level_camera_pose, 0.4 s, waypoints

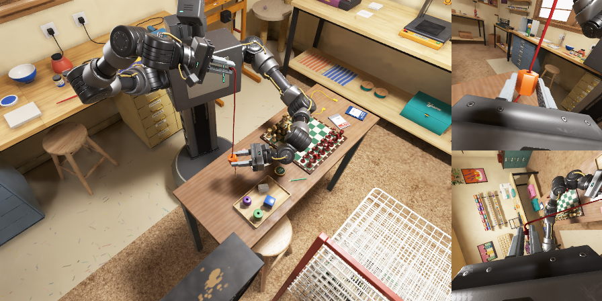R 2 469 665, 86 43 28, -38 90 -22, 12. L 21 903 649, -99 16 -1, -1 0 100, 39. Base. Camera 1064, -1 79 61, 100 1 0
R501617416586543528462590478012 L505726412401516499499500600039 B500500500

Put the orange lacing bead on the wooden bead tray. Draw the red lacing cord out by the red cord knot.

R500600415587541528464591479000 L505726412401516500500500600029
